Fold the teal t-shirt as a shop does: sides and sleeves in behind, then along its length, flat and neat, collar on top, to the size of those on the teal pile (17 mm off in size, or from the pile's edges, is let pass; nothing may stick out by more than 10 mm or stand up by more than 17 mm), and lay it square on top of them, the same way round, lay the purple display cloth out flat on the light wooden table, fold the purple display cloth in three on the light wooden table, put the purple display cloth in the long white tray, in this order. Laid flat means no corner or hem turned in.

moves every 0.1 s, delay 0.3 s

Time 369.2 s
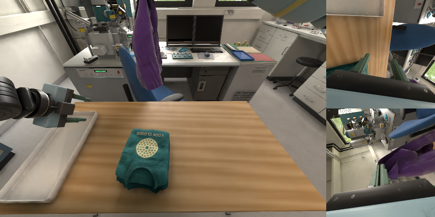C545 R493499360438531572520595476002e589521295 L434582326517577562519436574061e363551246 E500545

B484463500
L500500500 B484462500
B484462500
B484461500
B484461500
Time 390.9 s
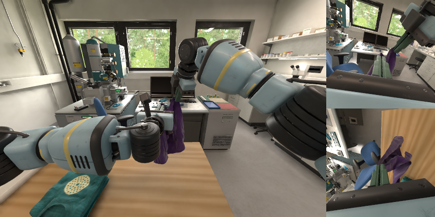C522 R517544379485588545527548416002e567527297 L503548363516500599599500484002e417548297 E500522

hold
hold
hold
R501499499502499501490 L499499500
R503498499504499501500 L498499500
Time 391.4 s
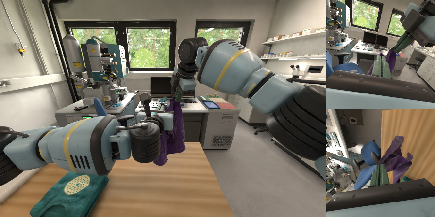C522 R517544379485588545527548416002e567527297 L503548363516500599599500484002e417548297 E500522

R505497499505498502500 L497499500
R504497499505498503500 L496499500
R504498498505498503500 L495499500499500499500
R504498498506497503500 L495499500
R505497498506497503500 L495499501499500498500
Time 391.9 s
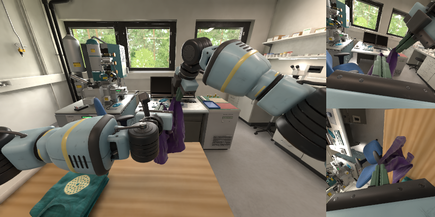C522 R519543378482584551527554420002e574529297 L501547363516500599599500484002e416548297 E500522

R506496498506497503500 L495499501499500498500
R506497498507497503500 L494499501499500498500
R505497498507497503500 L494498500499500498500
R505497498507497503500e520502495 L494498500498500497500
R506496498507498503500e519502495 L493498501497500496500
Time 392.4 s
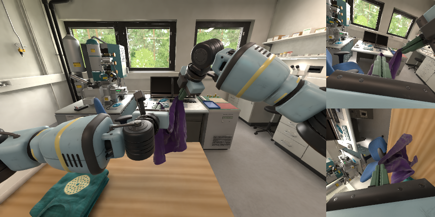C522 R522541377474577559528564429002e586532296 L499547364516501599599497484002e413548296 E500522

R507496498507498503500 L493498501497500495500
R506496498507497504500 L493496501497500495500
R506498499506497504500 L492499502497500494500
R506497498506497503500 L492498502496500493500
R506497498507497503500 L492497502496500493500
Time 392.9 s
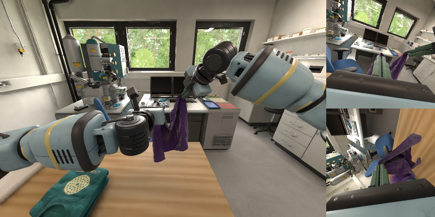C522 R525539376467567567527574439002e596535293 L495545364517505598598488484002e410548295 E500522

R506497498507497503500 L491496502495500492500
R506497498506497503500 L491497502495500491500
R505497498506498502500 L491497502494500491500
R505497499506498502500 L491497502494500490500
R505497498505498503500 L490496503494500489500
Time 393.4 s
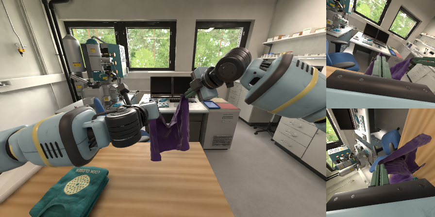C522 R528537375460557572525582449002e605539291 L490544365518510598595473485002e406549293 E500522

R506498498505498503500 L491496503493500488500
R505498499505498502500 L491496503492501488500
R505497499504498502500 L490496503492501488500
R505498499504498502500 L490496503492500487500
R505498499504498501500 L490496503492500486500e493500496
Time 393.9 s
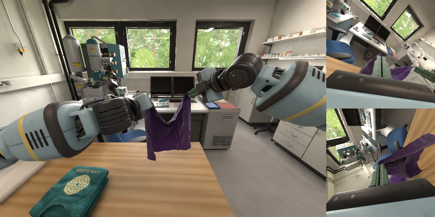C522 R531536374455547576523588459002e610543288 L485542366521519596588453490002e402550291 E500522

R504499499503499501500 L491496504492500486500e491500495
R504498499503499502500 L490495504492500486500
R504499499503499501500 L490496503491500486500
R504500500502499501500 L491496503491501486500
R503499500502499501500 L491496504491501485500
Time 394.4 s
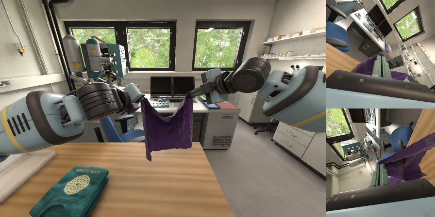C522 R533535374451541577521591465002e614545286 L480540368527527592573431498002e398551289 E500522

R503499500 L491496504491500485500
R503499500502500501500 L492496503492500486500
R503499499 L492496503492500487500
R502499499501499500500 L492497503492500487500
R502499500 L493496503492501487500
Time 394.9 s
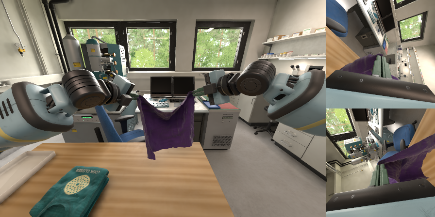C522 R535535374450538578520593468002e616547285 L475537370536533587552415511002e395553287 E500522

R502500500 L493496503492501487500
R502500500 L493497503493500488500
R502500500501500501500 L494498503493500489500
L495497503494500490500
R501500500 L495497502495500491500
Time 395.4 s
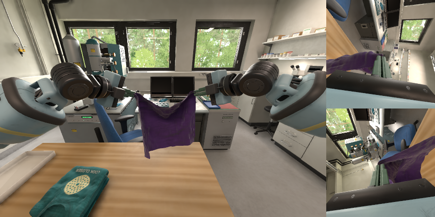C522 R536534373449537578520593469002e617547285 L471536372545536582531408523002e394555286 E500522

L497498501497500494500
hold
hold
hold
hold
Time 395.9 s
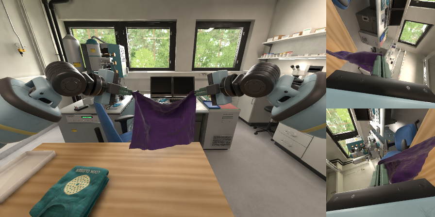C522 R537534373449536578520593470002e618548284 L469534373550536579519407530002e393556286 E500522

hold
hold
hold
hold
hold
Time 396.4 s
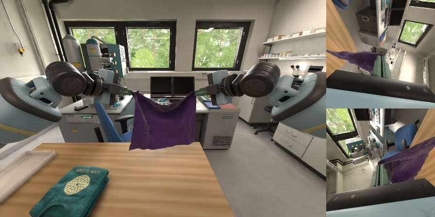C522 R537534373449536578520593470002e618547284 L470534373550536579519407530002e393556286 E500522

hold
hold
hold
hold
hold
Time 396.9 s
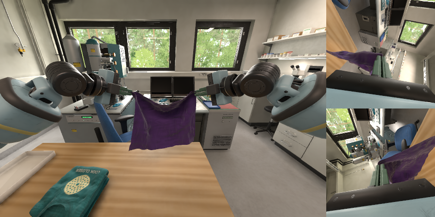C522 R537534373449536578520593470002e618547284 L470534373550536579519407530002e393556286 E500522

hold
hold
hold
hold
hold
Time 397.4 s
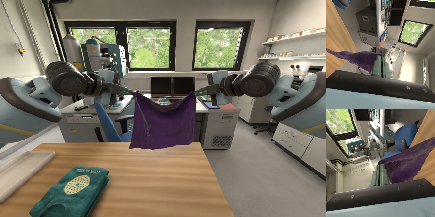C522 R537534373449536578520593470002e618547284 L470534373550536579519407530002e393556286 E500522

hold
hold
hold
hold
hold
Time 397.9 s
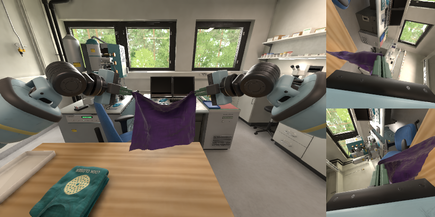C522 R537534373449536578520593470002e618547284 L470534373550536579519407530002e393556286 E500522

hold
hold
R502504505 L500505505499500500500
R504509511499500499500 L500510511
R505514516 L500514516
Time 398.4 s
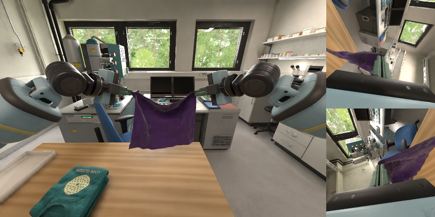C522 R537534373449536578520593470002e618547284 L470534373550536579519407530002e393556286 E500522

R506515519 L499515519499501500500
R507516520500499500500 L499516521499501501500
R508517522499499500500 L499517522
R509518523499499499500 L500520523499500501500
R508519524 L500520524499501500500
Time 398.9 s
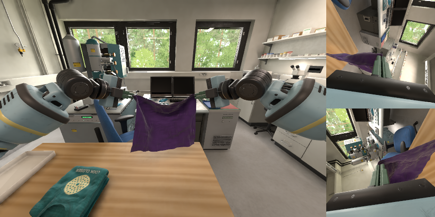C522 R539541382449538577521593469002e616551286 L469541381550538578520407532002e397558288 E500522

R508519524 L499519524499501500500
R508518523499500499500e489504507 L498519523
R508517521e489503507 L500518521499500501500
R507514519e489504507 L499516519
R506514516499499500500 L500512516
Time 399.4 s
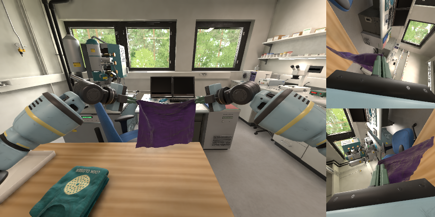C522 R544551394448540576522592467002e610555290 L469552394551539577521408533002e403562292 E500522

R505510512 L499510513500501500500
R503506507 L499506507
hold
L500499499500499500500
hold
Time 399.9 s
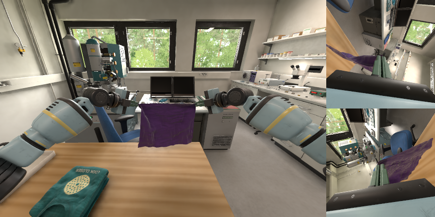C522 R546557402447541575523591466002e605557293 L469558401551540576523409534002e409563294 E500522

hold
hold
hold
L499500501
hold
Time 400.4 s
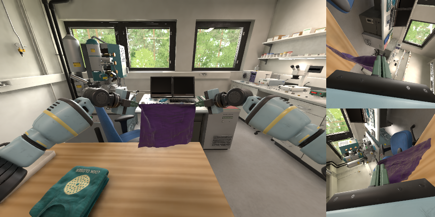C522 R546557402448541575523591467002e605557293 L469558401551540576522409534002e409563294 E500522

hold
hold
hold
hold
hold
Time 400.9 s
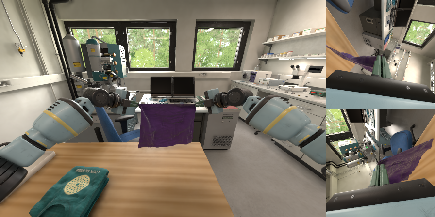C522 R546557402448541575523591467002e605557293 L468558402551540576522409534002e409563294 E500522

hold
hold
hold
hold
hold
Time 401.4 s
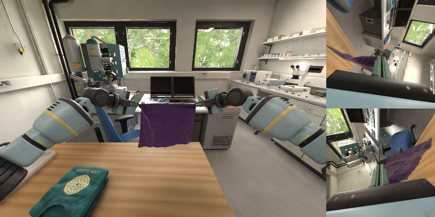C522 R546557402448541575523591467002e605557293 L468558402551540576522409534002e409563294 E500522

hold
hold
hold
hold
hold
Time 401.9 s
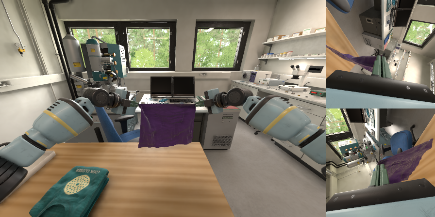C522 R546557402448541575523591467002e605557293 L468558402551540576522409534002e409563294 E500522

hold
hold
hold
hold
hold
hold
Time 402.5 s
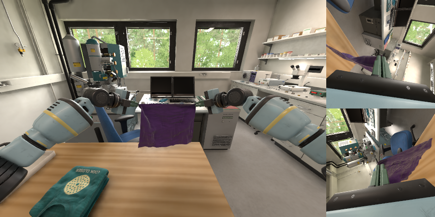C522 R546557402448541575523591467002e605557293 L468558402551540576522409534002e409563294 E500522

E500510
E500534
E500563
E500582
E500579
E500556
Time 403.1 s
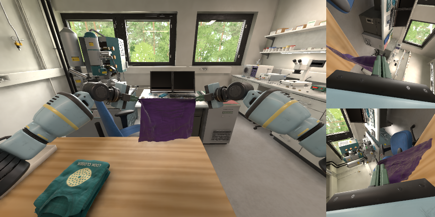C529 R546555402447541575523591467002e605554293 L468556401551540576522409534002e409561294 E500528

hold
hold
hold
hold
hold
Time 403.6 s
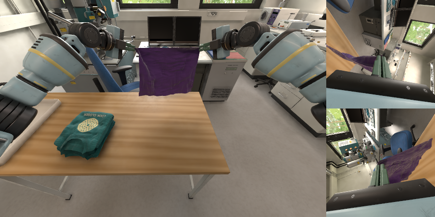C545 R546549403447541575523591467002e605549294 L468550402551540576522409534002e409555295 E500545

hold
R500505496500500499500 L500505495503503506500e494499498
R499510491499500499500 L500510491507506512500e488500495
R499513488 L500513488508508515500e487505493
R500513487499500499500 L500514487508508515500e488506494
R499515486 L501514486508508515500
R499515485499500499500 L501515486508508515500
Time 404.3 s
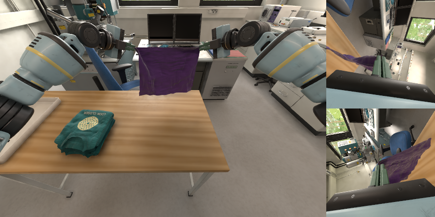C545 R546552401448542574524591466002e608550292 L468553400550541576534410526002e405556293 E500545

R499515484498500499500 L501515485508508515500
R499515483 L501515484508509515500
R499516483498500499500 L501516483508509515500
R499517482 L501517482507508514500
R499517481499499499500 L501518481507508514500
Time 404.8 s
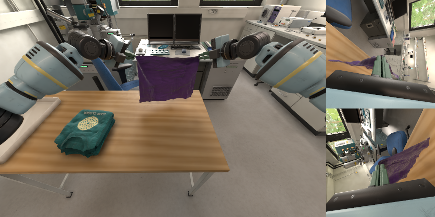C545 R546560393449544574525590464002e615554288 L469561392550544575561421506002e398559290 E500545

R500518480498499499500 L501518480507509515500
R500517480498500499500 L501518480507509515500
R500519480498500499500e512503489 L500518480507509515500
R499519479498500498500 L500519479507509515500
R500518478 L500519478507509515500
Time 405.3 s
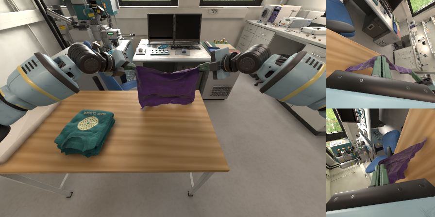C545 R546569383449547572527588461002e621557283 L469570382549547573579441485002e392561285 E500545

R500519478498500499500 L500520478507509514500
R500520478498500499500 L500519478507510514500
R499520477498500498500 L500520478507510515500
R500520476498499498500 L500520477507510515500
R500520476497499499500 L500520477507510514500
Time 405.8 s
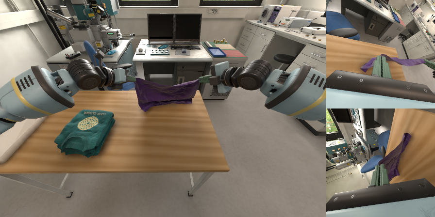C545 R546579371451551571529586458002e627560277 L469580370548551572588467465002e385563279 E500545

R500520477497500499500 L500520477506510514500
R499520477498500498500 L500520477506510514500
R500520476498500498500 L500520476506510514500
R500521476498500499500 L500520476507510514500
R500520476498500499500 L500520476507511515500
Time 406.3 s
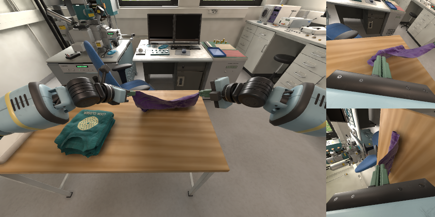C545 R546590359452555569531584455002e632564271 L469591358547555570584497446002e380564274 E500545

R500520476498500498500 L501520477506511514500
R500520477497500498500 L500520477506511514500
R500520477 L500520477506511514500
R500519477498500499500 L500519477506511514500
R500518476498500499500 L500519477506511513500
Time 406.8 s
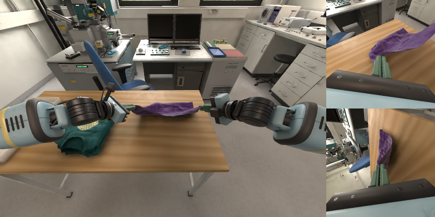C545 R546601346454558567534581452002e635568264 L470602345545558568569525432002e377565270 E500545

R499518477498499498500e505502491 L500519477506511513500
R500518478498499498500e504502492 L500518478506511514500
R500517479498500499500e503504492 L501517479506512514500e498499498
R500518478498500499500 L501518479506512513500e499495500
R500517479498500498500 L500517479506512513500e499493501
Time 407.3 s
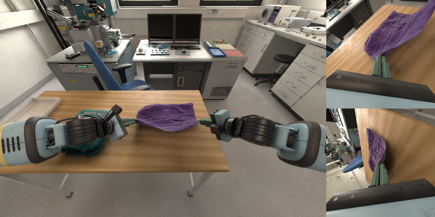C545 R546611334455562564536579450002e638570259 L470612333544562565545548425002e375567266 E500545

R500517479498500498500 L500516480506512513500e500493502
R500516480498500499500 L500516481506512513500e501492504
R500515481498500499500 L501515481506512513500e503492506
R500514483498500499500 L501514482505511512500e504493507
R500508489 L500508490503507507500e504495505
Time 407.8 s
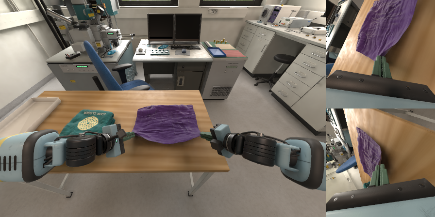C545 R546620322457565562538576447002e639573254 L470621321543565563514564425002e375564267 E500545

R500503496
hold
L500500500
hold
hold
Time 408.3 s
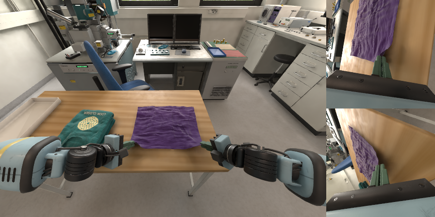C545 R546625316457567561538575445002e640574253 L470626316542567562495569428002e376561269 E500545

hold
L501501499
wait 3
R500506493 L498505494503505506500e502496503
R500511487499500499500 L497510488506510511500e505489508
R501513485 L497512485507513512500e508483512
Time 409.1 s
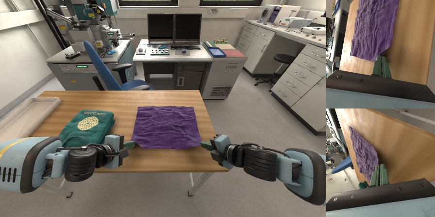C545 R546625316457567561538575445002e640574253 L470626315542567562496569428002e376562269 E500545

R501511486498500499500 L497512486506513512500e510481514
R501509487498500499500 L496509487505511511500e510482513
R500506488 L496506488504508509500e509485511
R500503489499500499500 L496503489501504505500e504491505
R500501490 L497501491e501496501
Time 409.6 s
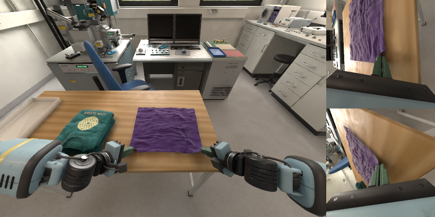C545 R546630310458568560539573444002e640576250 L469631309541568561470573439002e380554275 E500545

R500500494 L498501494499500501500e500499500
R501500498 L499500498
hold
hold
hold
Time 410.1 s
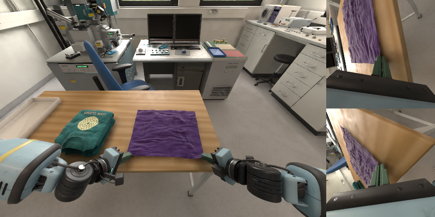C545 R547631305459569559540572443002e641576248 L467632304540570560461572442002e381551276 E500545

hold
R498498502499500500512 L501497502500500500512
R498496503 L502495503
R501497499497500498500 L499497498496497499500
R506498492495500496500 L495499492491494499500
R508496489492500494500 L492497489488492500500
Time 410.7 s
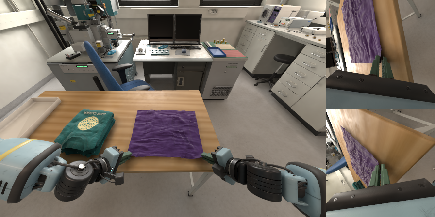C545 R546630306459570559540572443014e641576249 L467631305540570560461572442014e381550276 E500545

R507492489490500493506 L493492489486492501506
R506487492488500492500 L494487490485492502500
R504484495488500492500 L496483493485492502500
R501486501492499494500 L499487497489492502500
R498491507497497497500 L501493500494492501500
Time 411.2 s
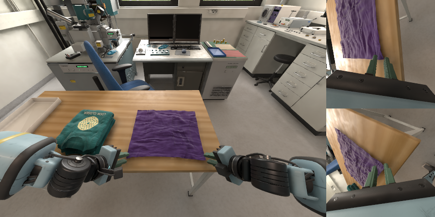C545 R550627301467582547547557433020e641572252 L464628300532582548470557423020e381542276 E500545

R497495512500497498500 L502497502497492499500
R496495513500497498503 L502497503498491499503
R495494514500496497500 L502497502497490499500
R495494516500495497500 L503497502497489499500
R494494517500495497500 L503497502497489499500
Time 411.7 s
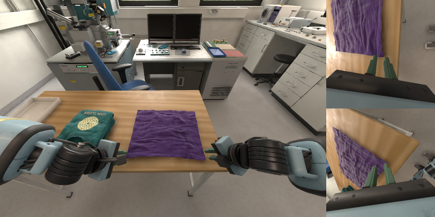C545 R549622305472587540554549431023e638570259 L464623300525587542483547413023e385535278 E500545

R493494516500495496500 L503496501496488499500
R491494516500495496500 L502496501496487498500
R489494517500494496503 L503496500496487498503
R487495518500494496500 L502497499495486499500
R486494518500493496500e483494522 L503496499495485499500
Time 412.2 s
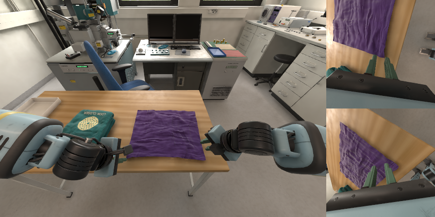C545 R545618314474589537563545437023e633569267 L466622301518590541504541409023e389534281 E500545

R484495517500493495500 L503496499495484498500
R482495517500493495503 L502497498495484498503
R480496516499493495500 L502497496495484498500
R479495516500493495500 L502497495494483498500
R477496515500492494500 L502497495494482498500
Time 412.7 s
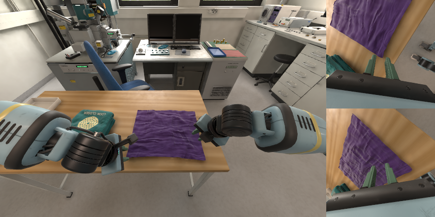C545 R537616323477591534574539446029e623568279 L467620300509593536531532410029e393534285 E500545

R475497515500492494500 L502497494494482498503
R473497514500492495500 L501497493494483498500
R472497513500492495504 L501497492494483498500
R470498512500491494500 L501498491495482499500
R469499511500491494505 L501499490495482499500e505499504
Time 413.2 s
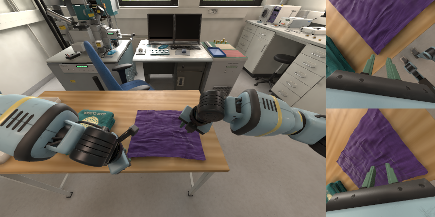C545 R524614331482594530585530457029e608566290 L468618297502596527559521422032e396534287 E500545

R468499509500492494500 L501499489494482498500e504498503
R468499508500492494500 L501498489494482498504
R467500508500492495500 L500499489494483498500
R466500508500492495500 L500499489495484498503
R466502506500492495500e460492507 L500500488495484498500
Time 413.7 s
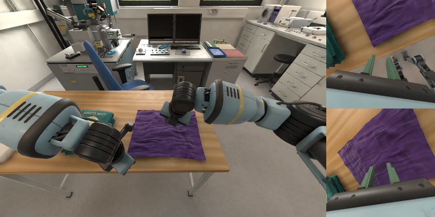C545 R507613336488595527594520471035e589563299 L469616292498599517582512445034e398534288 E500545

R466501505500492495503 L499500487495484498500
R467501504500493495500 L499500488495485499500
R468503503500493495504 L499500488495486499500
R469502503500493496500 L500500488496487498500
R471502503500494496500 L500500488496488498503
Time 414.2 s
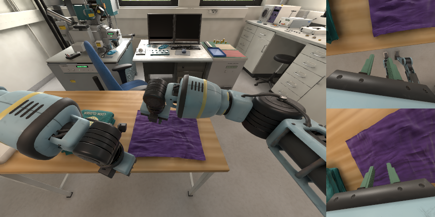C545 R489614339494596525598510485038e567561302 L468617286497600507595505471037e397536288 E500545

R472502502500494496500 L500500489496488499500
R473502501500494496500 L499500490496489499500
R476502501500495497500 L499501491497490499500
R479501501500496498500 L499501491497492499500
R488501501 L500500494498495500500
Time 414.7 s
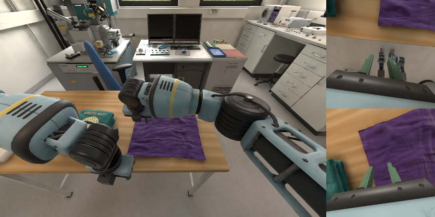C545 R474615340498597524600502497039e547560300 L468617280499600499600501493040e395538287 E500545

R496500500501499499500
R500500500 L501500500500500500500
hold
B501500500
B509500500
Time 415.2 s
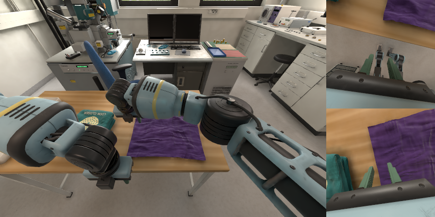C545 R468615340500597525600499501039e540560298 L468617277500600496600500501040e395539287 E500545

B523499500
B539499500
B550498500
B554498500
L500500501 B550498500
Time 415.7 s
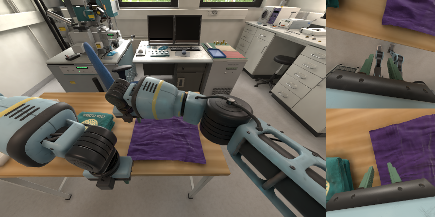C545 R468615340500597525600500501039e540560299 L468617277500600497600500501040e395539288 E500545

B541499500
B526499500
B510500500
hold
hold
